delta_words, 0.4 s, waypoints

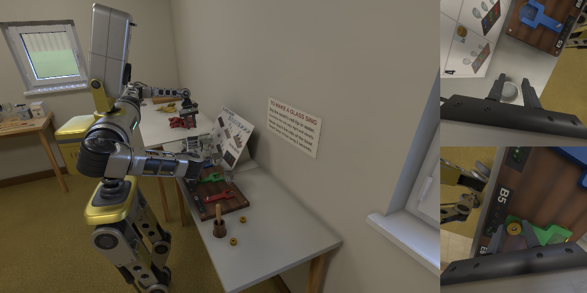R -149 696 993, 0 100 0, 52 0 86, 36. L -205 563 1374, 13 97 -21, -85 0 -53, 35. Base. Camera 746, -2 46 89, 100 5 0

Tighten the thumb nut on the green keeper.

R right 0 ccw 52 L right 0 B500500500
